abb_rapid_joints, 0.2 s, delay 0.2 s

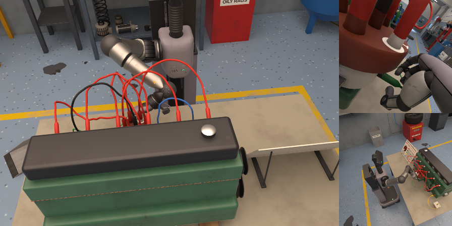R joints 138 31 44 110 -96 -103 158, 495 -223 164, 33 -27 -91, -8 -96 26, 15, tips 14 20 90, 14 59 92, 5 36 62, -8 34 55. Torso joints 582. Base. Camera 1331 -141 1102, -69 5 -72, 11 99 -4
MoveAbsJ [137.6,31.2,43.5,109.8,-96.4,-102.9,157.9], vmax, fine, tool0;
g_MoveTo 15.4;
Set_thumb [13.8,19.8,90.3];
Set_index [14.3,59.3,91.7];
Set_middle [5.5,36.3,61.8];
Set_ring [-8.2,33.7,55.5];
Set_torso [582.0];
Set_base [0.0,0.0,0.0];

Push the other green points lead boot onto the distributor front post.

MoveAbsJ [144.7,28.9,40.9,112.3,-91.2,-100.9,156.8], vmax, fine, tool0;
g_MoveTo 15.6;
Set_thumb [13.9,19.9,90.3];
Set_index [14.3,59.3,91.6];
Set_middle [5.5,36.3,61.9];
Set_ring [-8.2,33.7,55.7];
Set_base [0.1,0.0,0.0];
